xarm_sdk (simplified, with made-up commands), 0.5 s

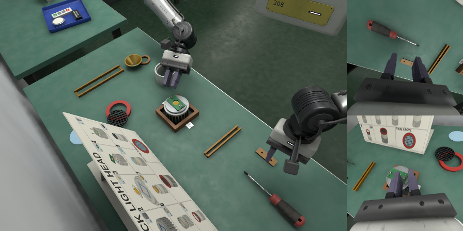R 525 -237 942, 86 22 -47, 24 -97 -1, 17. L 602 164 961, 25 -2 -97, -5 -100 0, 38. Base. Camera 940 120 1537, -43 -37 -82, -57 82 -7
right.set_servo_cartesian([524.7, -237.0, 941.8, -178.9, -62.2, 12.9])
right.set_gripper_position(150)
left.set_servo_cartesian([602.4, 164.0, 960.6, 179.8, -14.6, -2.9])
left.set_gripper_position(343)
base.move(0.0, 0.0, 0.0)

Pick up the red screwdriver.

right.set_servo_cartesian([503.9, -260.9, 950.7, -179.0, -42.0, 10.8])
left.set_servo_cartesian([640.2, 186.2, 904.9, 185.6, -9.0, 16.7])
base.move(-0.1, 0.1, 0.0)
